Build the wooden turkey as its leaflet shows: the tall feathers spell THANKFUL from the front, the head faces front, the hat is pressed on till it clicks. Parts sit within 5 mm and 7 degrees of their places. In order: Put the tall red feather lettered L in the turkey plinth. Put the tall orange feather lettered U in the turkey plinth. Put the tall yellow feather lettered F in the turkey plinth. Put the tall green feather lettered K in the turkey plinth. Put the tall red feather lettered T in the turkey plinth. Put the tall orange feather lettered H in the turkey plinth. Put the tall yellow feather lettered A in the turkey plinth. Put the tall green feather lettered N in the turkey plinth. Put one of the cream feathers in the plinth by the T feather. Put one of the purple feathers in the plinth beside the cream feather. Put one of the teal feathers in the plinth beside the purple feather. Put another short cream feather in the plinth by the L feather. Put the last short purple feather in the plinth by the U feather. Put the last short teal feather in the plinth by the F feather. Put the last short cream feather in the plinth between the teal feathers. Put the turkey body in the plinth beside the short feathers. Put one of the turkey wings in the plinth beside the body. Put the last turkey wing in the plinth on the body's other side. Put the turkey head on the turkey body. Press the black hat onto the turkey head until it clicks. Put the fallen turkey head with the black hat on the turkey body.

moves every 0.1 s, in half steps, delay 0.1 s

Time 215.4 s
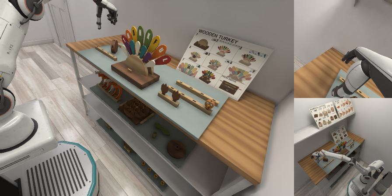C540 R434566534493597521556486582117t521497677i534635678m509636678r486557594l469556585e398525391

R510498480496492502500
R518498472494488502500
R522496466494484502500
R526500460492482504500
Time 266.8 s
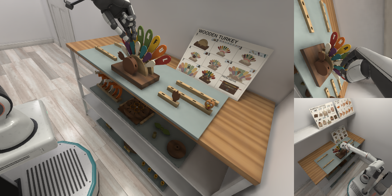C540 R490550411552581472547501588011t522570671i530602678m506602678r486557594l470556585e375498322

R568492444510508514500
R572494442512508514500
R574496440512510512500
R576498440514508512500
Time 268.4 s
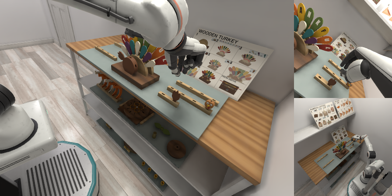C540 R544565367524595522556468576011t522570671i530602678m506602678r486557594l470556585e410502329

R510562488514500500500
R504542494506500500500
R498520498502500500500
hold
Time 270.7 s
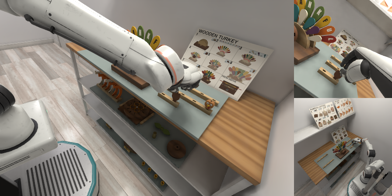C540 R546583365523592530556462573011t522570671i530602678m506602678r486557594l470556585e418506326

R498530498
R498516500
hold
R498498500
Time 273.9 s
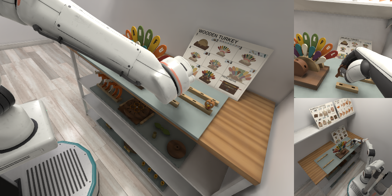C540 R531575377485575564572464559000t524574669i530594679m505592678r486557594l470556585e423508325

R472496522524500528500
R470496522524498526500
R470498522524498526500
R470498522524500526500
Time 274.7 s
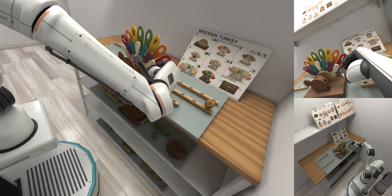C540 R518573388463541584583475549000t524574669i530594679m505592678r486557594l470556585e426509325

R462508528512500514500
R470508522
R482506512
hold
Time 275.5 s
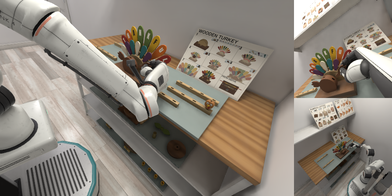C540 R511574394460531586585478547000t524574669i530594679m505592678r486557594l470556585e424508327

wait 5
R492502504502504500500
R484504508504508498500
R480506510504510496500
R480506510502510498500
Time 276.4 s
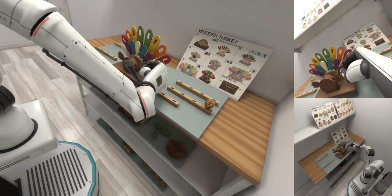C540 R510575395463530588586477545000t524574669i530594679m505592678r486557594l470556585e422508327

R480508512
R482506514500502500500
R484506512
R486504510
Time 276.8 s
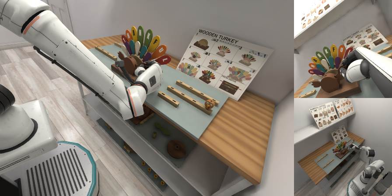C540 R506577398467530590588476540000t524574669i530594679m505592678r486557594l470556585e418506328

R490504506
hold
hold
hold
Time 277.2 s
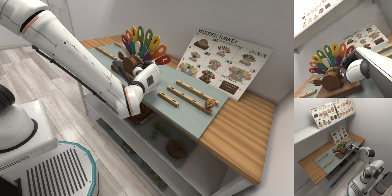C540 R504578399467530590588476540000t524574669i530594679m505592678r486557594l470556585e418506329

R490502508
R484506514
R486504512
hold
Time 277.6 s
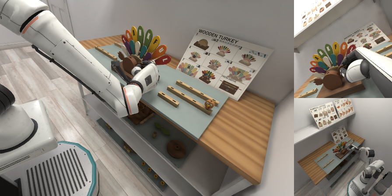C540 R502579401467530590588476540000t524574669i530594679m505593678r486557594l470556585e417505329

hold
hold
Rt499494504i500506500m500505499
Rt499495504i500505500
R498500500i499505499m501505499
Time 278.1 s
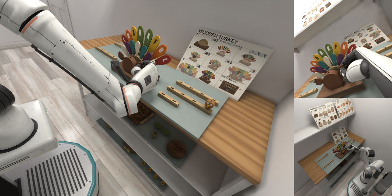C540 R502579401467530590588476540005t524571671i530598679m505596678r486557594l470556585e417505329

Rt499495503i500504500m501507500
Rt500499501m500506501
Rt500501499m499504500
hold
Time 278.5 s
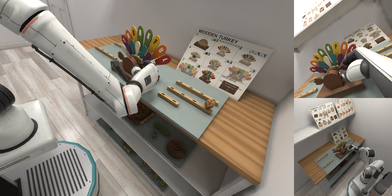C540 R502579401467530590588476540013t523567673i530602679m506603678r486557594l470556585e417505329

hold
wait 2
R512490486
R526484474
R538478464500500498500
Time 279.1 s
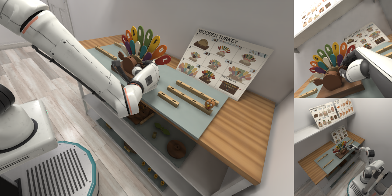C540 R504578399467530590588476540011t523570672i530602679m505603677r486557594l470556585e418505329

R548476460496500496500
R564476454488500490500
R574480454480498484500
R576484456474498480500
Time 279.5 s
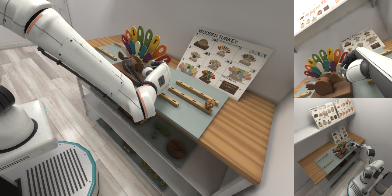C540 R516574390468537587587474543011t523570672i530602679m505603677r486557594l470556585e422507326

R572488462472498478500
R570490466472498476500
R570492468470498476500
R568492468470500476500
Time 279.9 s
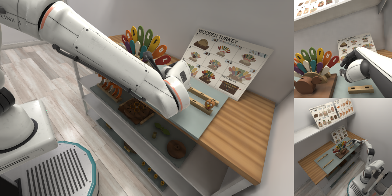C540 R533573381473559576581470551011t523570672i530602679m505603677r486557594l470556585e429511324

R568490470470500476500
R568492470472500476500
R568492470472498474500
R566494470472498476500
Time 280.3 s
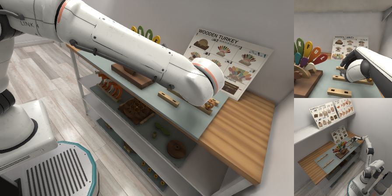C540 R550573372485579559574470560011t523570672i530602679m505603677r486557594l470556585e437518323

R566492470470498476500
R564494472470498476500
R566494472472498474500
R566498472472500474500
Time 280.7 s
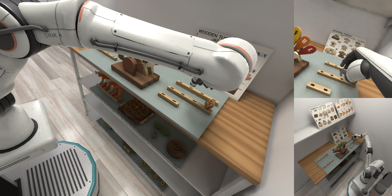C540 R566573364498592540567472568011t523570672i530602679m505603677r486557594l470556585e446525323

R564502472472500476500
R558510476474498478500
R550520480478498480500
R530528488486498486500
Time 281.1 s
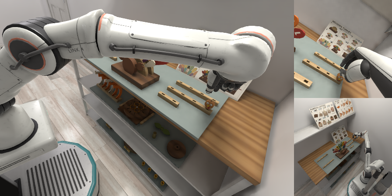C540 R579575358510597523563476574011t523570672i530602679m505603677r486557594l470556585e452532324

R512528496494500492500
R502518500
R498504502498500498500
hold
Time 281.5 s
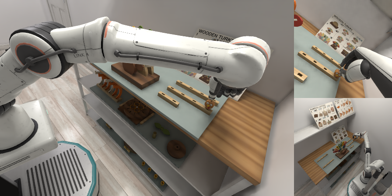C540 R582580356515597518562477575011t523570672i530602679m505603677r486557594l470556585e453534324

R498498500
hold
Ri500506500m501508501
Ri500507500
Ri500507500m500508501
Ri500507500m500507500
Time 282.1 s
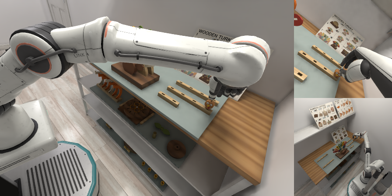C540 R582580356515597518562477575018t523570672i530608679m506610678r486557594l470556585e453534324

Ri500507500m500506500
Ri500506499m500504499
hold
hold
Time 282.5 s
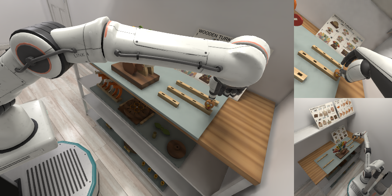C540 R582580356515597518562477575025t523570672i530615679m506616678r486557594l470556585e453534324

Ri500501500
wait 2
R496510500
R496524500
R496534500502500500500
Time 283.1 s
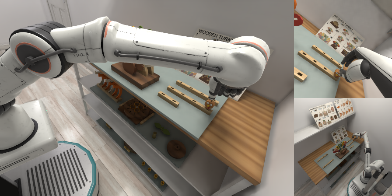C540 R582581356515597518562477575026t523569672i530617678m506616678r486557594l470556585e453534324

R496536500
R496532500
R496524502
R496512500
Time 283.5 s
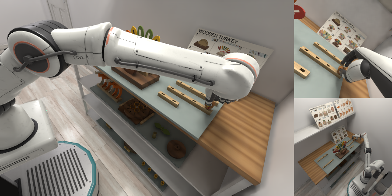C540 R582589356514597519562476575026t523569672i530617678m506616678r486557594l470556585e453533324

hold
R498496500
hold
hold
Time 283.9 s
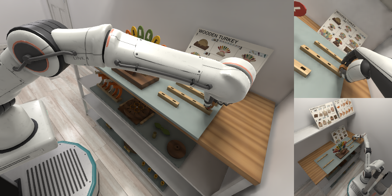C540 R582591356515597519562476575026t523569672i530617678m506616678r486557594l470556585e453533324

hold
Rt502508496i500492500m500493500
hold
Ri500492500m500493500
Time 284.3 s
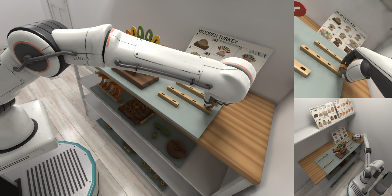C540 R582591356515597519562476575023t524571671i530615678m506615678r486557594l470556585e453533324

Rt501504498i500493500m500493500
Rt501506497m500494501
Ri500494500m500494501
Rt501508496m500493500
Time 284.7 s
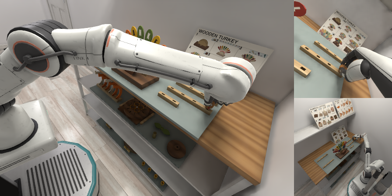C540 R582591356515597519562476575013t525574670i530609678m506608678r486557594l470556585e453533324

Rt501509495m500491498
Rt500510495m500489497
hold
hold
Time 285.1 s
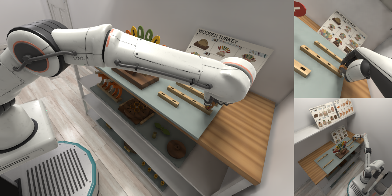C540 R582591356515597519562476575012t525574670i530609678m505606679r486557594l470556585e453533324

R498480500
R496464500t499508496m501498499
R490450504t499511494m501497498
R480448510t500514492
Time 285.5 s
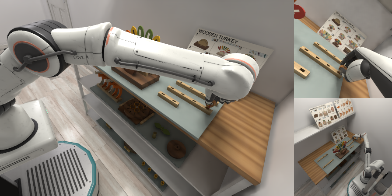C540 R582587356514597519562476575012t525573670i530608679m505605679r486557594l470556585e453533324

R460448524t500515491m501494498
R438452534t501517490m501491497
R420456544t501518489m500490497
R412460550
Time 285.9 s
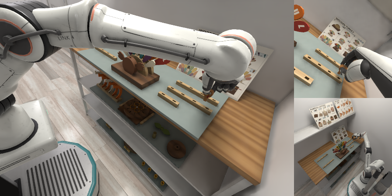C540 R574577361515597519562476575012t524575669i530609679m506608678r486557594l470556585e444524326

R410466552
R408466552
R408468550
R408466552
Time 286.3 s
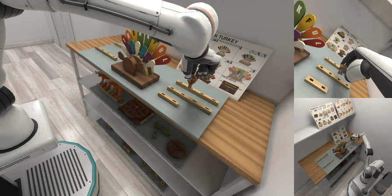C540 R553569374516597519562476575012t524575668i530610679m506608678r486557594l470556585e420507331

R410468552
R410468550
R410468550498498504500
R410466550
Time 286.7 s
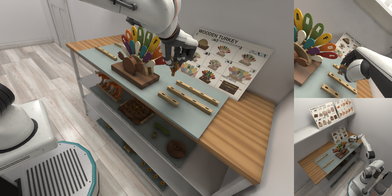C540 R536563384516597519562476575012t524575668i530610679m506608678r486557594l470556585e406501332

R412468552
R412468550
R410468552
R410466550
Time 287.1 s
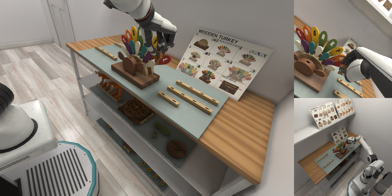C540 R517556395515597518562477575012t524575668i530610679m506608678r486557594l470556585e390498331

R410470550
R412474550
R418484546
R430494540
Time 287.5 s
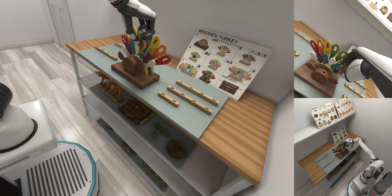C540 R497550406514597518562477575012t524575668i530610679m506608678r486557594l470556585e376498327

R454512528
R476524514
R492518504
hold
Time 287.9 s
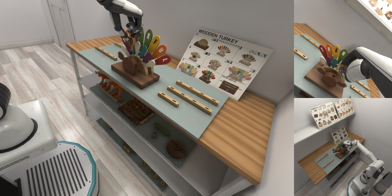C540 R486552413514597517562478575012t524575668i530610679m506608678r486557594l470556585e370499323

R500500498
hold
hold
hold
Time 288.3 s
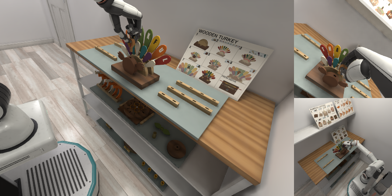C540 R486553413514597518562478575012t524575668i530610679m506608678r486557594l470556585e370499323

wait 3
R500508498502498504500
R500518498504498506500
R502524498504498506500
R500524498504498506500
